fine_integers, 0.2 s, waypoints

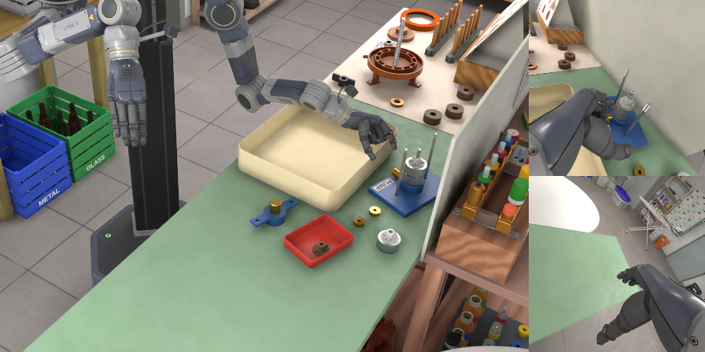R 573 -56 394, 0 0 -100, 100 0 0, 96, tips 15 -12 123, 21 106 124, 4 106 125, -13 107 122, -28 104 102. L 429 587 140, 69 33 -64, 47 -88 5, 47, tips 15 -5 124, 15 -89 125, 6 -44 74, -10 -41 66, -21 -39 59. Base. Camera 1816 -83 1268, -75 19 -64, 21 98 5
57332,-5559,39432,-22211,-22213,53,9600,1497,-1204,12306,2111,10564,12424,396,10632,12532,-1253,10668,12163,-2814,10435,10223,42932,58693,13985,-26264,-6842,-12448,4654,1538,-481,12424,1500,-8897,12520,632,-4372,7402,-983,-4052,6603,-2122,-3852,5912,0,0,0

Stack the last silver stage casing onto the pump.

57315,-5566,39438,-22215,-22213,28,9600,1492,-1201,12307,2112,10562,12425,393,10631,12533,-1256,10666,12164,-2816,10434,10224,47634,56228,13376,-26321,-6686,-12359,4679,1456,-422,12374,1490,-8934,12478,633,-4396,7386,-988,-4069,6596,-2054,-3867,5873,12,7,-2
